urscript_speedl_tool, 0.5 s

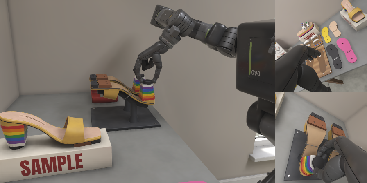R 39 178 810, -1 100 -1, -98 -1 17, 28, tips 15 25 124, 24 69 125, 6 68 125, -10 41 57, -22 41 52. L 272 27 382, 0 100 0, 94 0 33, 96, tips 15 12 123, 21 -106 124, 4 -106 125, -13 -107 122, -28 -104 102. Base. Camera 343, 0 27 96, 100 -1 0

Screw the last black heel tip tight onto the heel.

speedl(in_tool([0.003, -0.003, -0.002, -0.01, -0.02, 0.93]), a=5) # right
rq_move(168) # right
set_thumb([-0.002, -0.029, 0.005]) # right
set_index([0.002, 0.016, 0.002]) # right
set_middle([0.000, 0.018, 0.005]) # right
set_ring([0.000, 0.000, 0.000]) # right
set_little([0.000, 0.000, 0.000]) # right
speedl(in_tool([-0.003, -0.001, 0.001, 0.00, 0.00, 0.00]), a=5) # left
rq_move(0) # left
set_thumb([0.000, 0.000, 0.000]) # left
set_index([0.000, 0.000, 0.000]) # left
set_middle([0.000, 0.000, 0.000]) # left
set_ring([0.000, 0.000, 0.000]) # left
set_little([0.000, 0.000, 0.000]) # left
set_base([0.000, 0.000, 0.000])
